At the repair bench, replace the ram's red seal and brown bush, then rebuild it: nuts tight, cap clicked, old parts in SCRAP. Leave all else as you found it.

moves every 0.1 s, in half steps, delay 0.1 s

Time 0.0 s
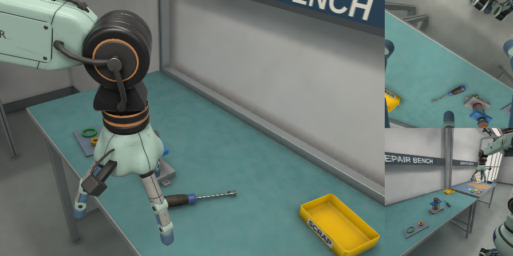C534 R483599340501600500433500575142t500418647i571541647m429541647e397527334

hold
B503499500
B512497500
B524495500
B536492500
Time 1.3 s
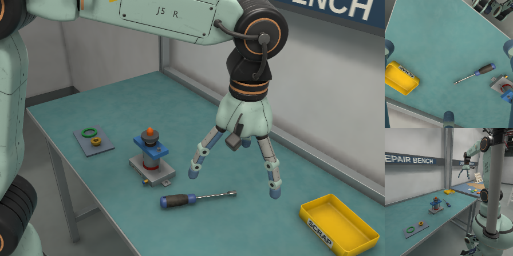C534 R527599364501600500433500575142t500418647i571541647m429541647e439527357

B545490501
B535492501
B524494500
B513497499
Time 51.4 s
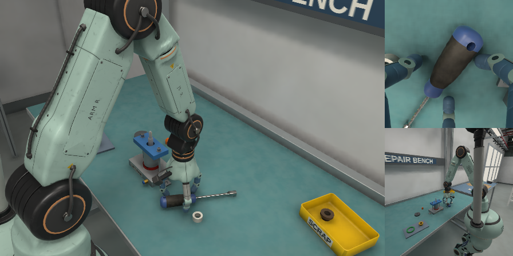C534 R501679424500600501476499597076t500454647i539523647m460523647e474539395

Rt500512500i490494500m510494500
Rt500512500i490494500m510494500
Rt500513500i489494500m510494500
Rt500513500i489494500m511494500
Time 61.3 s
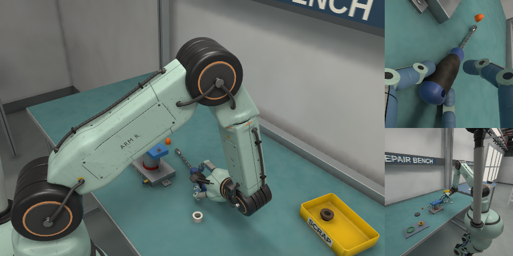C534 R517676440461550577566456562043t500471647i526515647m475514646e511564386

Rt500510497i489493496m511494496
Rm508494497
R500502500t500508498i496498499
Rm506492498
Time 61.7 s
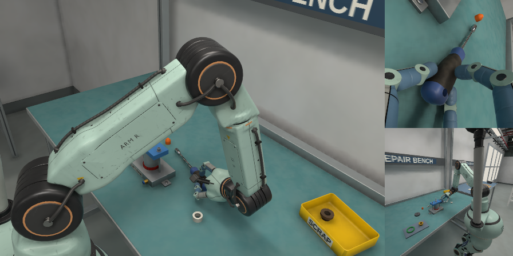C534 R517677440461550577566456562029t500475646i515508643m480514645e511564386

R500502500t500508498i498499500
R500502500m506491497
R500502500
R500504500
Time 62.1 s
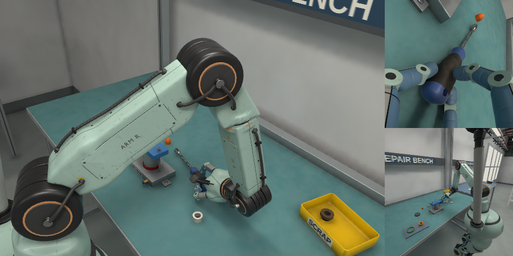C534 R517677440461550577566456562027t500475646i513507643m480514645e512565386

hold
R500504500
R500504500m504489497
R500506500
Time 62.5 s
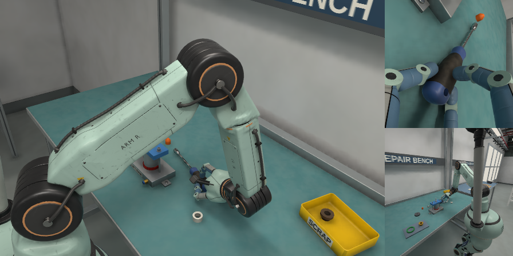C534 R517677440460550577566456562026t500476646i513507642m482515645e512565386

hold
Ri500501500m503488497
R501500502
R501490502
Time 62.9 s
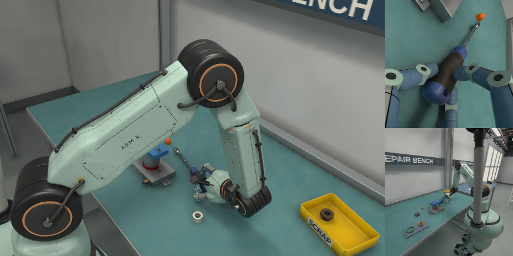C534 R517678440461550577566456562026t500476646i513507642m482515645e512565386

R499478503
R498464501
R497452504
R495444509
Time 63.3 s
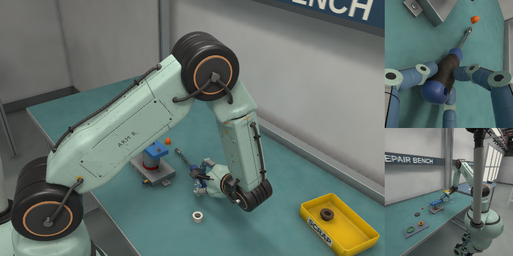C534 R517673440461550577566457562027t500475646i513508643m480513646e509561386

R493442512
R492444515
R491446518
R491454518
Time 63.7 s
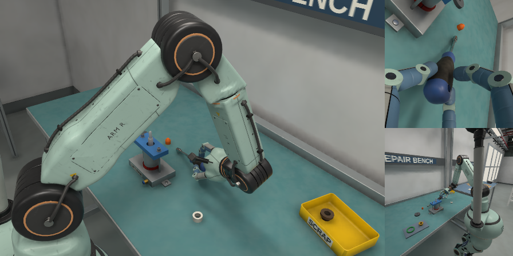C534 R516659443461550577566457562028t500475647i513508643m479513646e501552385

R494466514t500509496i500499500m506490496
hold
hold
R500500500
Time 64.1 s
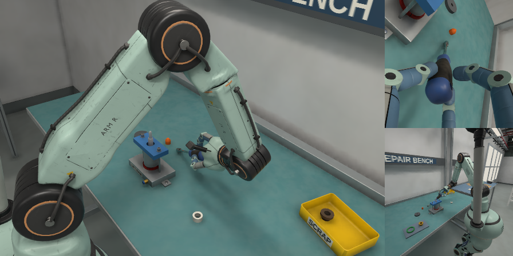C534 R514654445461550577565457562028t500475646i513507643m478512646e496548385

hold
Rt500513494i494497496m514486492
Rt500520491i486492491m522482486
R500492500m523481486
R500478500t500521490m523480485
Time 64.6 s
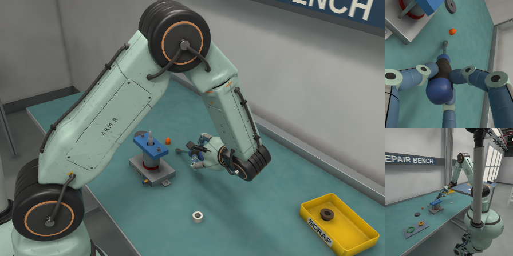C534 R514654445461550577566457562022t500476646i507504639m479513645e496548385

R498460501i492496495
R497442499498500501500
R491424500492504506500
R483406502485512514500
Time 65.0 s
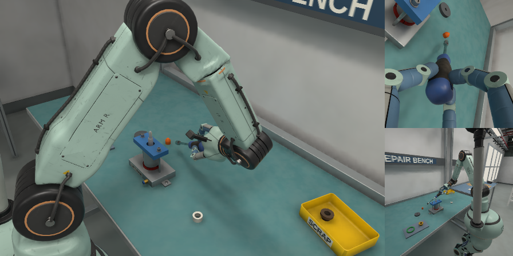C534 R514644445461551577566458562022t500476646i507504639m480513645e490543383

R474402502473522522500
R468412503461532530500m522479485
R466428503454538534500
R469442504451544536500
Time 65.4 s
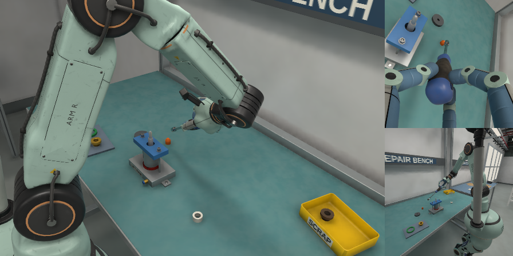C534 R509626446464559572580480557022t500476646i507504639m480513645e471532377

R470454503452548535500
R471462505453552532500i491497496m521478485
R473468504454554529500
R475472503455554527500
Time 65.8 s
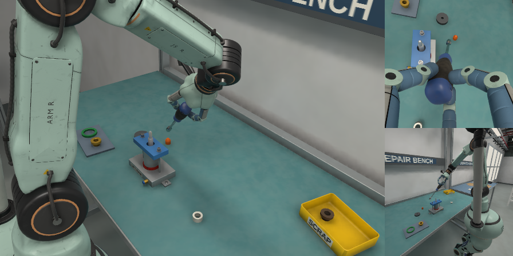C534 R502615446472577557596521520022t500476646i507504639m480513645e455526372

R475472503457558526500
R475474503459560520500
R473476504460562518500
R473476504462564514500
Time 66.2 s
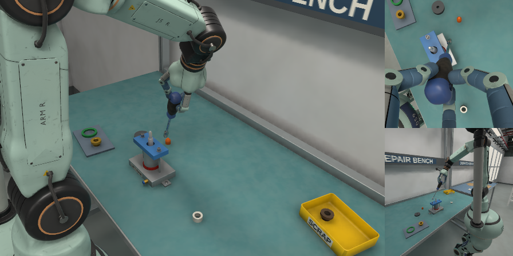C534 R496610446479589542589535470021t500476646i507504639m479512645e448525368

R473474504463566511500
R473474504464568509500t500522490i492498496m521477484
R471474505465568506500
R470474506468568503500
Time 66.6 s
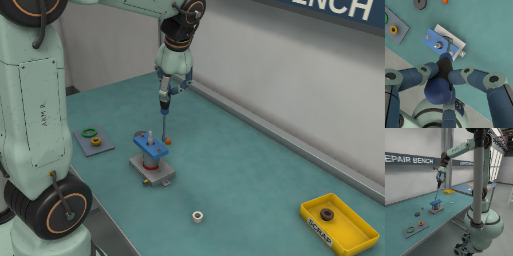C534 R490605447488596524559526424021t500476646i506504639m479512646e446525365

R467472505470570499500
R465474506473570495500
R467482505478560495500
R473496504484544495500
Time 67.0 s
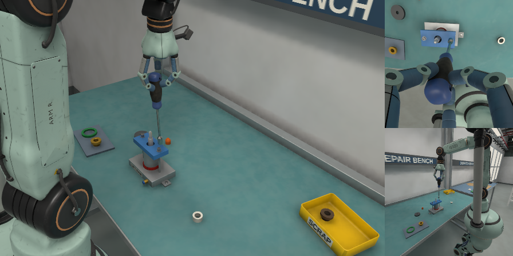C534 R483599447498600507513507401021t500476646i506504639m479512646e447525365

R483502502489528496500
R491502500i493498497
hold
hold
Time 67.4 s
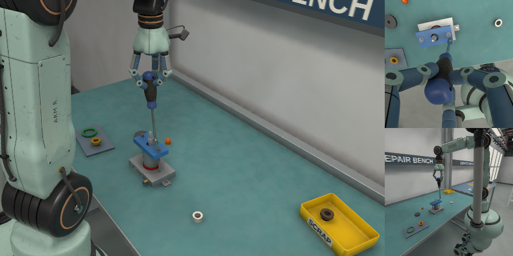C534 R480599448500600500496500400021t500476646i506504640m479512646e448525367

hold
R509504500502500504500
R519510497505500506500
R525514497507500510500
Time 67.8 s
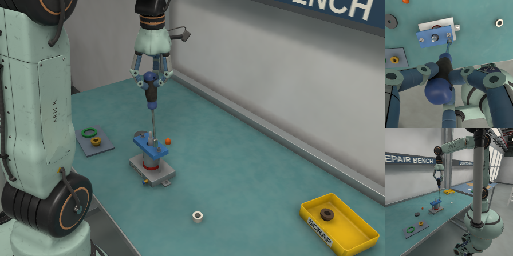C534 R481600448499600501496501400021t500476646i506504640m479512646e448525368

R525514497507500510500i494499497
R517510498505500506500
R504506498
hold
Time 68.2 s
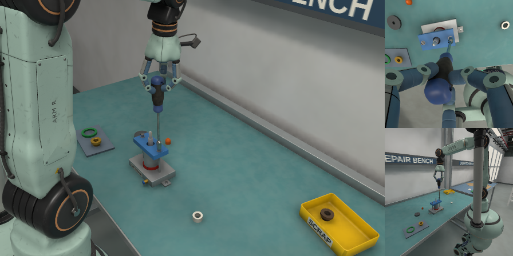C534 R485603447493600506496506400021t500476646i506504639m479512646e449525369

R500500500
hold
hold
R498500501
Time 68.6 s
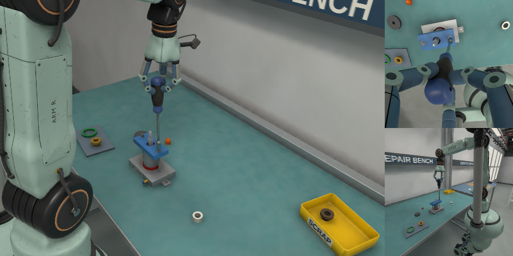C534 R485603447493600506496506400021t500476646i506504639m479512646e449525368

R496502502t500522489i495500498m521476484
R499504503
R501508502
R500512500
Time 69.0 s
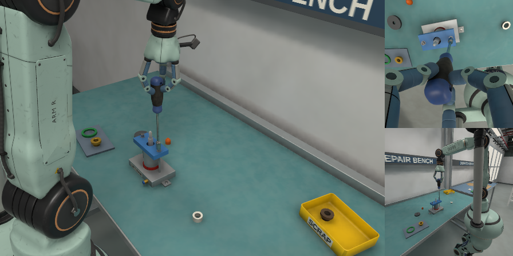C534 R485603448493600506496506400021t500476646i506504639m479512646e449525369

R500514500500498500500t500521490
R501514502500488500500
R502514504498474501500i496500500
R502514504497468499500
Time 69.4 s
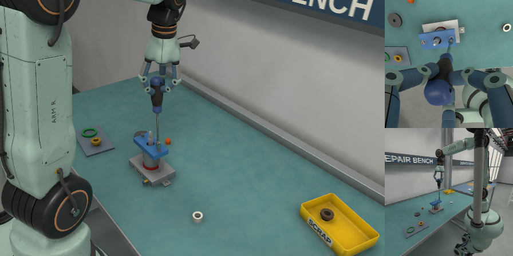C534 R485604448493600506500506400021t500477645i506505639m478512645e449525369

R502514504499470498500
R501514502500480500500
hold
hold
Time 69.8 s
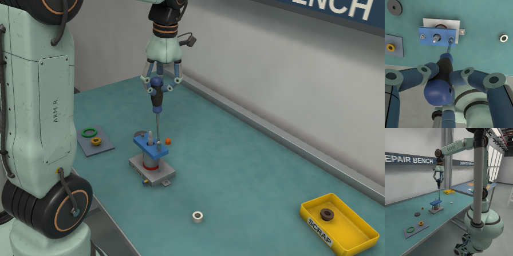C534 R485604448492600505520507402022t500477645i505505640m478512646e449525370

R499514503497486499500
R500514504497472499500
R500514504499468498500i498499499m523477483
R500502504500468500500
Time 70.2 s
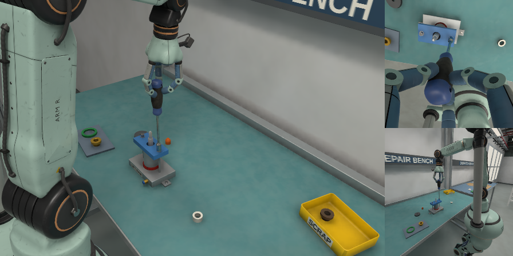C534 R485605448491600503530506405022t500477646i506505640m478512646e450526372

R498498501500468500500
R499500503500468500500
R499500503500480500500
hold
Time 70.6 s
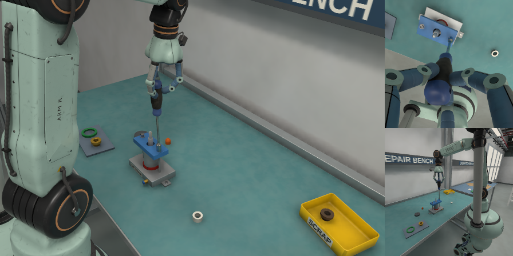C534 R485605449491600501553505415023t500477645i505506640m475511646e451526373

Rt499520491i499497500m527479483
hold
Rt499515493i500498499m522484488
Rt500505498i500499499m508494497
Rt500499500i501501500m499500500
Rt500497500i503502500m498501500
